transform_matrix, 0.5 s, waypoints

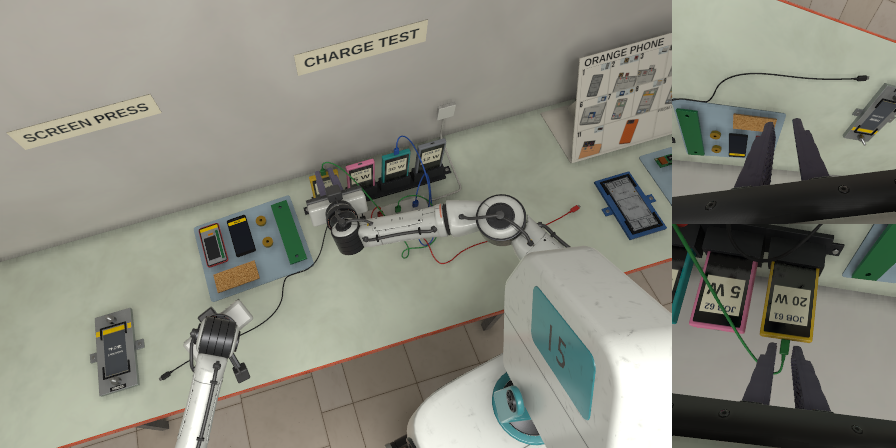R 721 38 189, 88 -16 -45, 18 98 0, 21. L 490 403 190, 42 11 -90, -25 97 0, 25. Base. Camera 105 225 1215, 42 -13 -90, -44 -90 -7
right matrix: -0.442 0.177 0.880 0.721 0.079 0.984 -0.158 0.038 -0.894 0.000 -0.449 0.189; gripper: 0.021
left matrix: -0.873 -0.247 0.420 0.490 -0.223 0.969 0.107 0.403 -0.433 -0.001 -0.901 0.190; gripper: 0.025
base: 0.000 0.000 0.000

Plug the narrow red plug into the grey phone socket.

right matrix: -0.614 -0.049 0.788 0.644 -0.032 0.999 0.037 -0.009 -0.788 -0.003 -0.615 0.229
left matrix: -0.873 -0.248 0.420 0.490 -0.223 0.969 0.107 0.402 -0.434 0.000 -0.901 0.190
